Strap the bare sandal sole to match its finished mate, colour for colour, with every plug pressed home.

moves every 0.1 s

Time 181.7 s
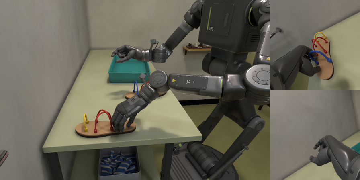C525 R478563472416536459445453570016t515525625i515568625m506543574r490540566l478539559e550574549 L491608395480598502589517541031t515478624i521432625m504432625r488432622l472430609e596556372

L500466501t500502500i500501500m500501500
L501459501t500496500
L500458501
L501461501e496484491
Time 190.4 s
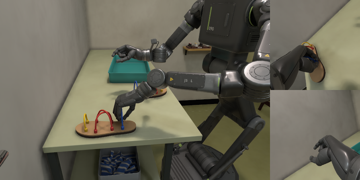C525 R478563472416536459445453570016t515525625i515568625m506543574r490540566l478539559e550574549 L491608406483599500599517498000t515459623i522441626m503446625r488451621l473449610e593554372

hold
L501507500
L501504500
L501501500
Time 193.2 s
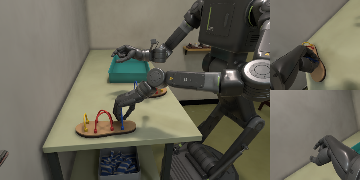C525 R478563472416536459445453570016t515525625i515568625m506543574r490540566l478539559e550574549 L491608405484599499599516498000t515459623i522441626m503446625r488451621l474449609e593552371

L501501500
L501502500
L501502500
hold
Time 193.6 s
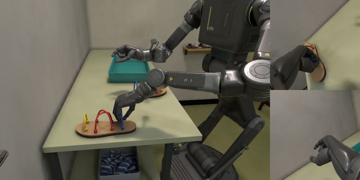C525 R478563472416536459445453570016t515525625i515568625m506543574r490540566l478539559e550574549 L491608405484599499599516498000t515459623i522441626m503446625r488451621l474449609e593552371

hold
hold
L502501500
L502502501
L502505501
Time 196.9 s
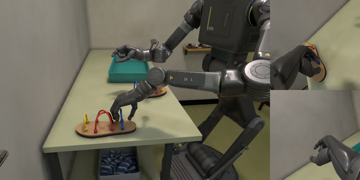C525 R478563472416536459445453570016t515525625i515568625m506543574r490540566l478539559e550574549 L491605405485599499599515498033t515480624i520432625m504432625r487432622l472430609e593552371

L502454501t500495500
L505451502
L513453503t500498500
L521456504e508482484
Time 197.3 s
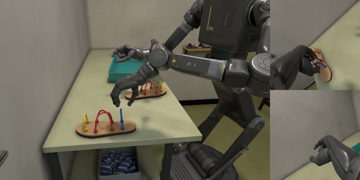C525 R478563472416536459445453570016t515525625i515568625m506543574r490540566l478539559e550574549 L492590406485599499599515498028t515475624i521432625m504432625r487432622l472430609e593546366

L529465504e514485483
L532474505e516488485
L528483505
L519490504
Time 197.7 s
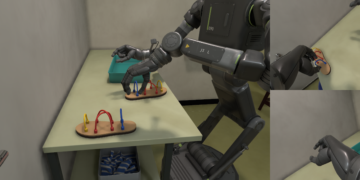C525 R478563472416536459445453570016t515525625i515568625m506543574r490540566l478539559e550574549 L504577407484599499599516498028t515475624i521432625m504432625r487432622l472430609e599541361

L510495502
hold
hold
hold
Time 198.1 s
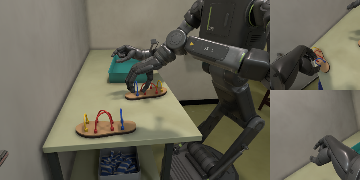C525 R478563472416536459445453570016t515525625i515568625m506543574r490540566l478539559e550574549 L506576408485599499599515498028t515475624i521432625m504432625r487432622l472430609e600541360

hold
hold
hold
hold
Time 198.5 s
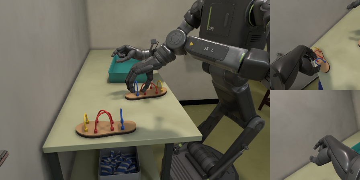C525 R478563472416536459445453570016t515525625i515568625m506543574r490540566l478539559e550574549 L506576408485599499599515498028t515475624i521432625m504432625r487432622l472430609e600541360

hold
hold
hold
hold
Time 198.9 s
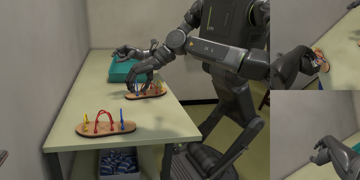C525 R478563472416536459445453570016t515525625i515568625m506543574r490540566l478539559e550574549 L506576408485599499599515498028t515475624i521432625m504432625r487432622l472430609e600541360

done
